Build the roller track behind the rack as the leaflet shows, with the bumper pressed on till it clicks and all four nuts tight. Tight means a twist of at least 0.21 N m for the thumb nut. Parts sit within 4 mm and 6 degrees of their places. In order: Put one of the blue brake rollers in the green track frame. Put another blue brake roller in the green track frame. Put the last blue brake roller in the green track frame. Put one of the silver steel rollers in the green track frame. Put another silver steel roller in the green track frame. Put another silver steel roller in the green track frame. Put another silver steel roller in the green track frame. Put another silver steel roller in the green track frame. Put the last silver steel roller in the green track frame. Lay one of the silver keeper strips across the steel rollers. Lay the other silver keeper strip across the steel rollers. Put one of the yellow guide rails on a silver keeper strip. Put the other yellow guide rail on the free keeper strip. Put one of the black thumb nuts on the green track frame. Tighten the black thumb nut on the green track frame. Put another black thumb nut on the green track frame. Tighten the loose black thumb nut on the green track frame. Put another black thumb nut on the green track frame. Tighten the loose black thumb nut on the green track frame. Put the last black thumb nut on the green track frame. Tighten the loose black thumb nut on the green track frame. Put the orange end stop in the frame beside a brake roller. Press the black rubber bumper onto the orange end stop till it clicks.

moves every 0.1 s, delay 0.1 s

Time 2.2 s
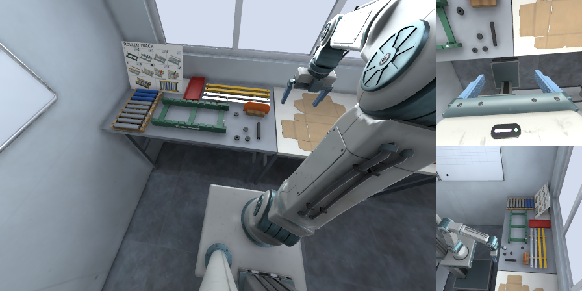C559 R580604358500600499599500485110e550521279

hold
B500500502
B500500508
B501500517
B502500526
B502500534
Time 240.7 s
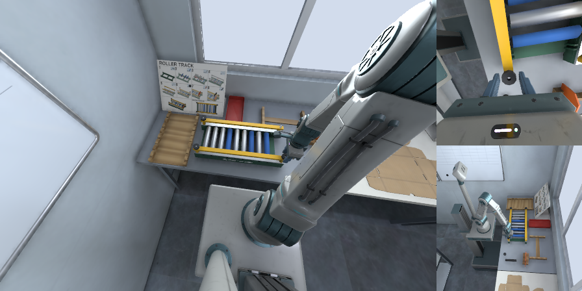C559 R581661328500600499510501599042e559525291

R500500500499445500500
R501500500499449500500
R500500500500468500500
R500500500501488500500
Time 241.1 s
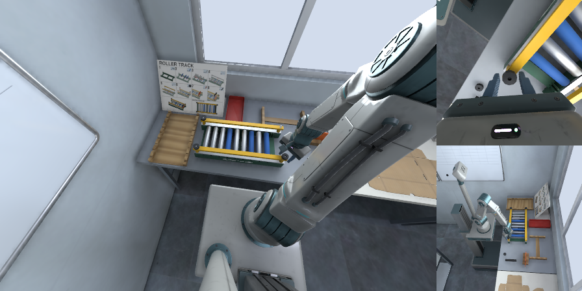C559 R581661328500600499444501583042e562526289

hold
R500500500500500500460
R500500500500500500460
R500500500500500500467
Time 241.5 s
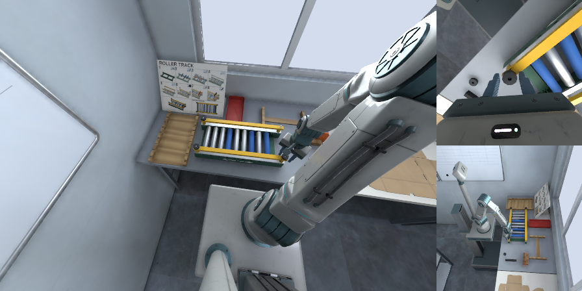C559 R581661328500600500429500571033e563525288

hold
hold
hold
R500500499500522500500
R500500499500545500500
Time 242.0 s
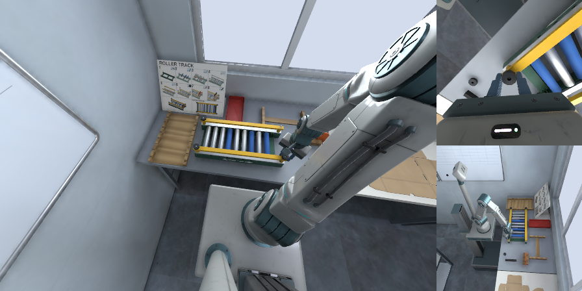C559 R581661328500600500431500572031e563526288

R500500499500555500500
R500500500500555500500
R500500500500555500500
R500500500501555500500
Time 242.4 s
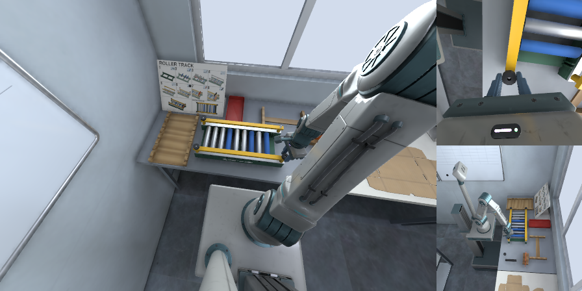C559 R581661328500600499501501600031e560525290

R500500500501555500500
R500500500501555500500
R500500500501555500500
R500500500501555500500e488501507
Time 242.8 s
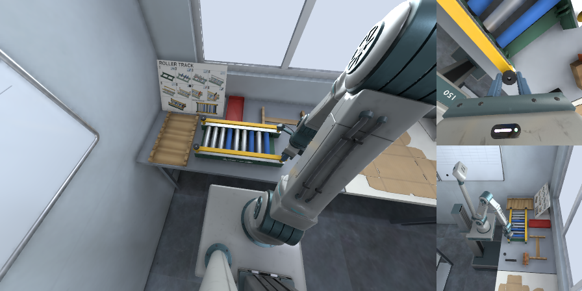C559 R581661328500600499565501576031e556526293

R501500500501555500500
R501500500501555500500
R501500500500555500500
R501500500500555500500
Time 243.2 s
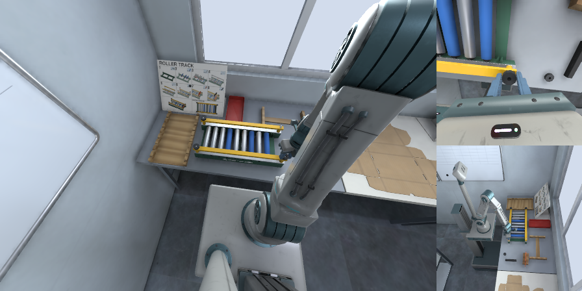C559 R581661328500600499600500496031e552526295

R501500500500555499500
R501500500500556500500
R501500500500555500500
R501500500500555499500
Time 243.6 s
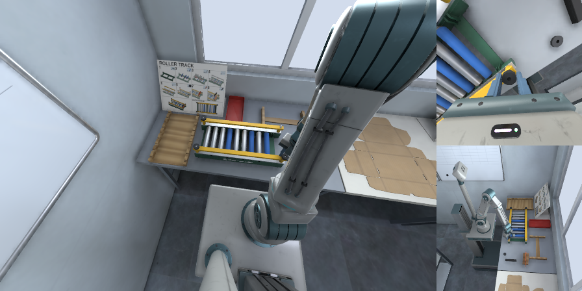C559 R581661328500600499566500425031e548527298

R501500500500555499500e483504510
R501500500500555500500
R501500500500555500500
R501500499500555499500
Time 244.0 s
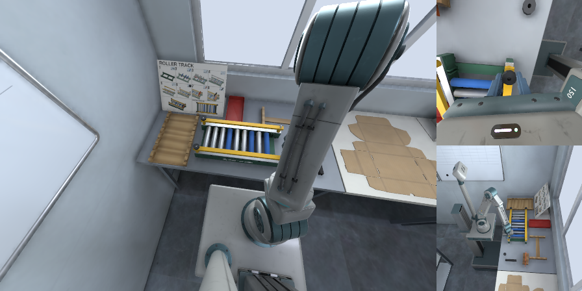C559 R581661328500600499493499400031e542528302

R501501499500555499500
R501501499500555500500
R501501499500555500500e478511515
R501501499500555499500
